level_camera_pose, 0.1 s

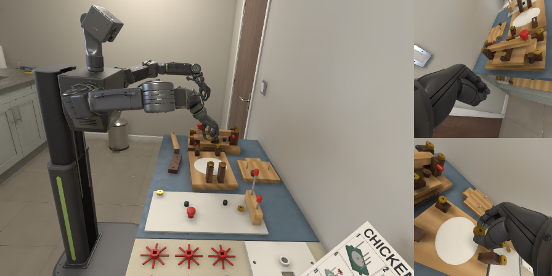R 52 432 981, 0 100 0, 100 0 6, 18, tips 13 22 104, 20 53 105, 5 53 105, -8 35 47, -18 35 42. L 13 400 1518, 0 100 -1, -80 0 61, 0, tips 7 -37 102, 17 -39 104, 2 -44 106, -11 -42 102, -23 -44 92. Base. Camera 1469, 4 41 91, 100 -10 0
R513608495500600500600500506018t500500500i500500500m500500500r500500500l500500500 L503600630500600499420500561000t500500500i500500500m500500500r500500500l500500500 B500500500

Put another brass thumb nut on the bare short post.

R505608513500600499600500510003t500514497i499495499m500493497r500499501 Lt500502500i500499501m501503498
